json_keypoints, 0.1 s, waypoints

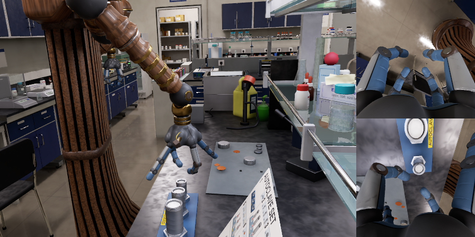R 365 -546 126, 1 0 -100, -50 87 0, 45, tips 0 -33 163, 146 0 158, 0 32 163, -144 0 160. L -57 635 284, 0 0 -100, 90 -43 0, 60, tips 0 40 179, 39 0 178, 0 -39 178, -39 0 178. Base. Camera 307 -1538 606, 4 96 -27, 100 -6 -4
{"right": {"points": [364.7, -546.8, 245.9, 381.6, -574.7, 125.9, 349.1, -518.1, 125.9], "thumb": [0.0, -32.9, 163.3], "index": [145.6, 0.2, 158.0], "middle": [-0.3, 32.0, 162.7], "ring": [-143.7, 0.0, 159.7]}, "left": {"points": [-56.5, 634.9, 404.2, -21.0, 617.9, 284.1, -92.7, 652.4, 284.4], "thumb": [0.0, 39.7, 178.8], "index": [39.4, 0.0, 178.4], "middle": [0.0, -39.4, 178.4], "ring": [-39.3, 0.0, 178.5]}, "base": [0.0, 0.0, 0.000]}

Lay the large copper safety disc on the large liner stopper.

{"right": {"points": [423.8, -475.1, 242.5, 442.7, -503.0, 122.5, 404.9, -447.4, 122.5], "thumb": [0.0, -33.6, 163.2], "index": [145.8, 0.2, 158.0], "middle": [-0.3, 33.0, 162.8], "ring": [-147.0, 0.0, 156.5]}, "left": {"points": [-55.9, 635.2, 403.9, -20.9, 618.3, 283.7, -91.6, 652.7, 284.0], "thumb": [0.0, 39.5, 178.4], "index": [39.8, 0.0, 178.6], "middle": [0.0, -39.8, 178.6], "ring": [-39.7, 0.0, 178.6]}, "base": [0.0, 0.4, 0.000]}
